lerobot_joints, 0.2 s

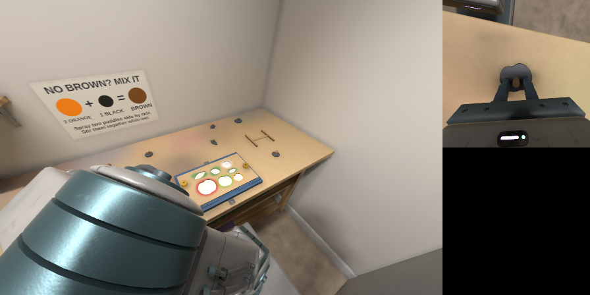R joints 76 -20 113 119 23 55 12, 328 290 18, 0 0 -100, -23 97 0, 30. Torso joints 312. Base. Head -31 40. Camera -5 105 533, 65 -40 -65, -52 -85 0
{"j1.pos": 75.7, "j2.pos": -20.1, "j3.pos": 112.9, "j4.pos": 119.4, "j5.pos": 22.8, "j6.pos": 54.8, "j7.pos": 11.5, "grip.pos": 27, "t1.pos": 312.4, "forward.pos": 0.0, "left.pos": 0.0, "turn_left.pos": 0.0, "pan.pos": -31.4, "tilt.pos": 40.5}

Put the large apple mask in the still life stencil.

{"j1.pos": 76.6, "j2.pos": -21.0, "j3.pos": 113.7, "j4.pos": 119.5, "j5.pos": 23.5, "j6.pos": 54.7, "j7.pos": 10.9, "grip.pos": 0, "t1.pos": 311.7, "forward.pos": 0.0, "left.pos": 0.0, "turn_left.pos": 0.0, "pan.pos": -31.4, "tilt.pos": 40.5}
